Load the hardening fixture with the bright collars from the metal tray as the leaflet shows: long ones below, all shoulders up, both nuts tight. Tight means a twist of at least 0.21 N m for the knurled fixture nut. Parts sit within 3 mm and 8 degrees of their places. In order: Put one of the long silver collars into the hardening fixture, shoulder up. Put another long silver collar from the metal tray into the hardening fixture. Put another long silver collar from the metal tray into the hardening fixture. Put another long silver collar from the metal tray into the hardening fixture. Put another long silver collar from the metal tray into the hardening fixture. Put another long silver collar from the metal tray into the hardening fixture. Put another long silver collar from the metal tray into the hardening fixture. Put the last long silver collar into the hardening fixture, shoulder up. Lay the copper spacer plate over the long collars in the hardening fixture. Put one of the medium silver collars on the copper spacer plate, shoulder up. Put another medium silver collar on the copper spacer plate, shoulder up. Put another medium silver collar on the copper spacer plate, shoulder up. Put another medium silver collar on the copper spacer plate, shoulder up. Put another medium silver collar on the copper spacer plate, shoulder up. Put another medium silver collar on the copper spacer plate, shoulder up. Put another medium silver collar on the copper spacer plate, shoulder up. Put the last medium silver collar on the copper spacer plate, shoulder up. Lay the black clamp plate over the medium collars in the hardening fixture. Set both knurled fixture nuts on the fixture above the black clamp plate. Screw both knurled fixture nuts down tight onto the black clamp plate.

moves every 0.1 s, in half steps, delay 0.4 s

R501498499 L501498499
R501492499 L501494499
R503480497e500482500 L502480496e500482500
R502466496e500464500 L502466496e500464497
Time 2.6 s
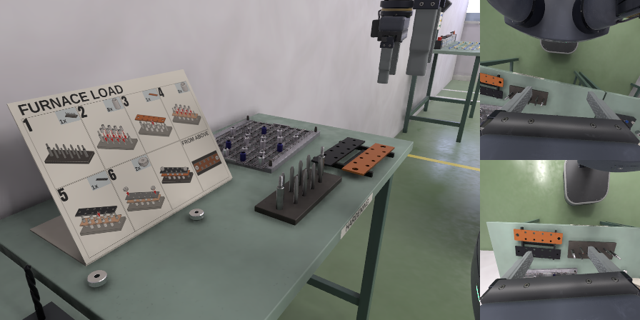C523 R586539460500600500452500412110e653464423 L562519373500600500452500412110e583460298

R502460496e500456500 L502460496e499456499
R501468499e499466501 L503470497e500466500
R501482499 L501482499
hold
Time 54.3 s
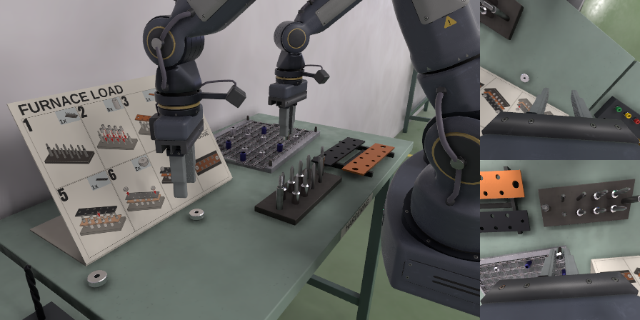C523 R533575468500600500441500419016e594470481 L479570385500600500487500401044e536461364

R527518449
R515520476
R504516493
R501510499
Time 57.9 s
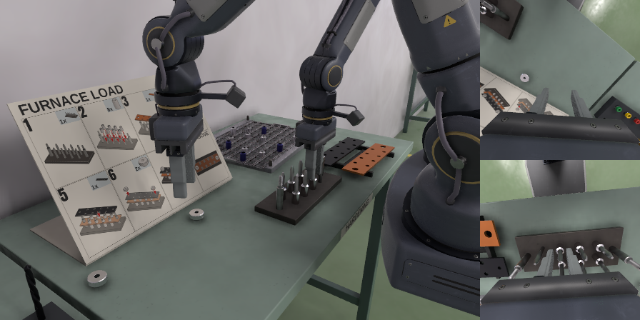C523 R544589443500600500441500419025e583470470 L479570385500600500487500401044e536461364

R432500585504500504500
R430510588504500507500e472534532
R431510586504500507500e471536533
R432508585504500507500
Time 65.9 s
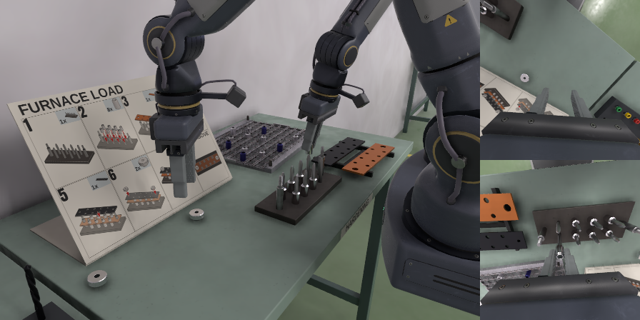C523 R543581457483598512441500419016e597463469 L479570385500600500487500401044e536461364

R501540501501500499510
R501520501500500500509
R501508501
hold
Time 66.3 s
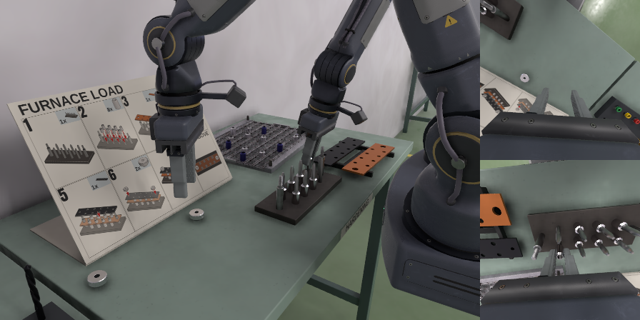C523 R543591457483598512441499419016e589466467 L479570385500600500487500401044e536461364

hold
hold
hold
hold
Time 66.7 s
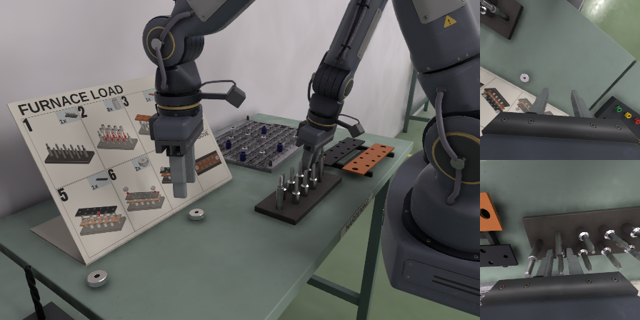C523 R543597457483598512441500419025e583468465 L479570385500600500487500401044e536461364

R501474499
R501446499
R504418501
R499404507
R482418536501500501500
R467448566
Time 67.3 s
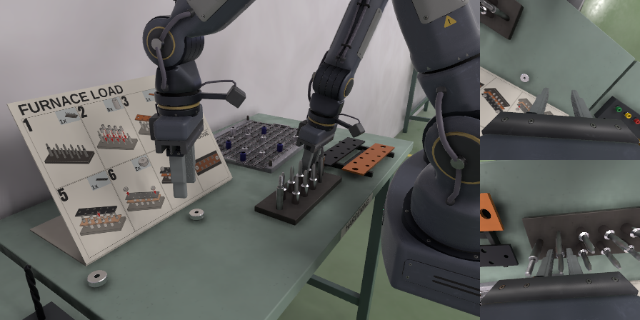C523 R543595457483598512441500419025e585468466 L479570385500600500487500401044e536461364

R456480586
R451498594501500501500
R450508599503500503500
R451508597
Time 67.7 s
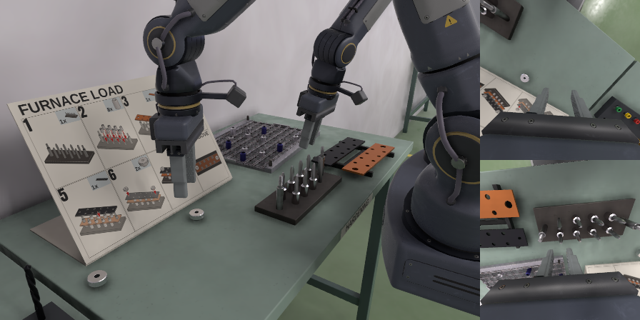C523 R541577460482598512441499419025e601461471 L479570385500600500487500401044e536461364

R448508600503502503500e475538546
R450508599
R451508597503500503500
R450508599
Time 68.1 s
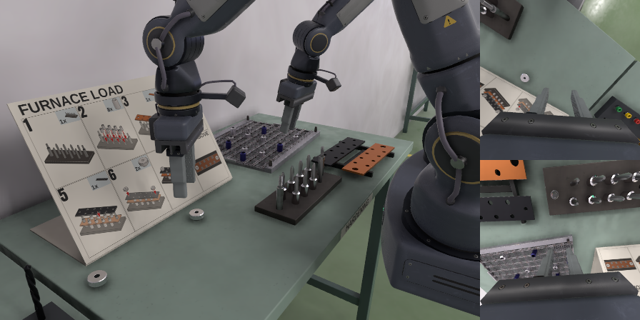C523 R531575479482598513441500419025e600466478 L479570385500600500487500401044e536461364

R450508599503500503500
R448508600
R450508599503500503500
R450508596
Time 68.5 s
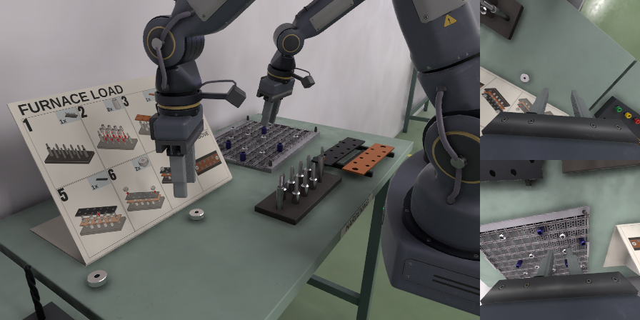C523 R520577500481597514441500419025e595474487 L479570385500600500487500401044e536461364

R448510597501500504500
R452514593503500506500
R459528580
R469542559
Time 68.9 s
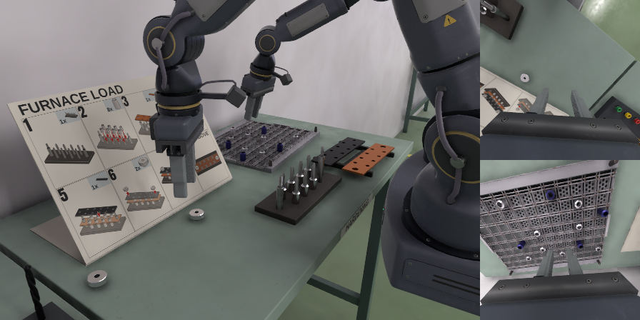C523 R509579521480597515441500419025e588486495 L479570385500600500487500401044e536461364

R481542534
R493530516
R500514503
R503508497
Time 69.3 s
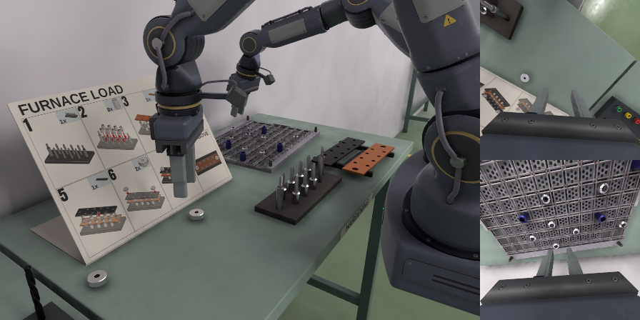C523 R499583541478596516441500419025e580502500 L479570385500600500487500401044e536461364

hold
hold
hold
hold
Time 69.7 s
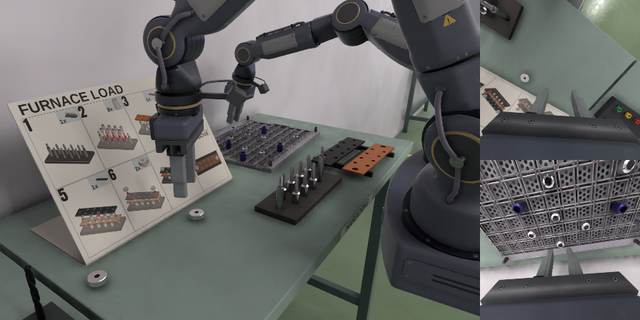C523 R496590546478596516441500419025e576511501 L479570385500600500487500401044e536461364

R501498499
R500506500
R499520499
R499530499
R499532499
R501526499500500500475
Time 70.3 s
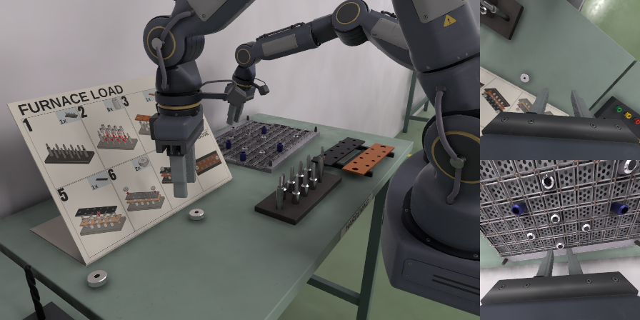C523 R496591546478596516441500419025e576511501 L479570385500600500487500401044e536461364

R501512499
R501502499
hold
hold
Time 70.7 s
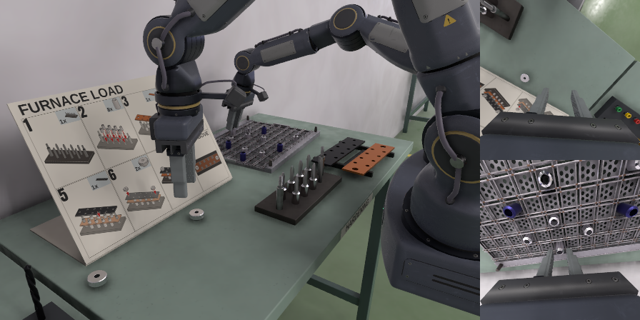C523 R496597546478596516441500419025e574515501 L479570385500600500487500401044e536461364

hold
hold
R503474497
R504448493
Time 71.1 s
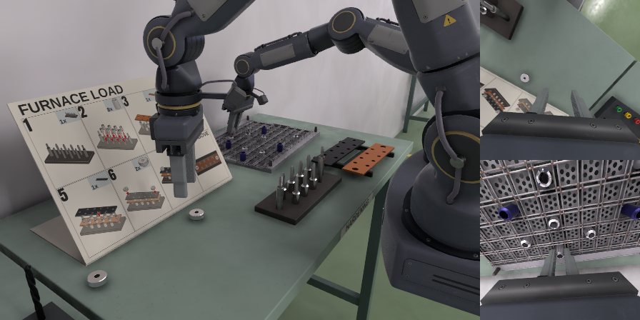C523 R496599546478596516441500419016e574516501 L479570385500600500487500401044e536461364

R511420480e523446497
R523414461
R538430437
R551460416
R556480404
